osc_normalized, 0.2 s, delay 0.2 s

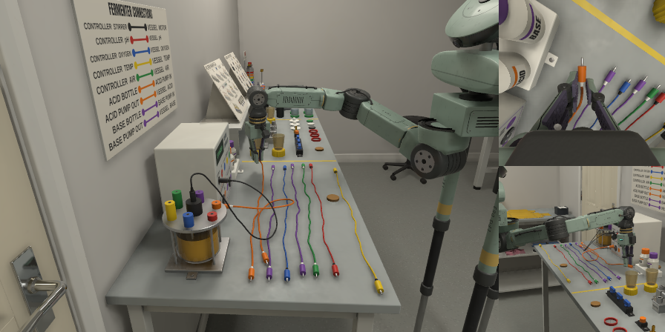R 777 -267 67, 2 -13 -99, -88 -47 4, 13. Base. Camera 692 969 528, 9 -92 -37, -100 -8 -4

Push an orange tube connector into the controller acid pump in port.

[-0.020, 0.139, 0.064, -0.004, 0.031, 0.476, 1.00, 0.000, 0.000, 0.000]
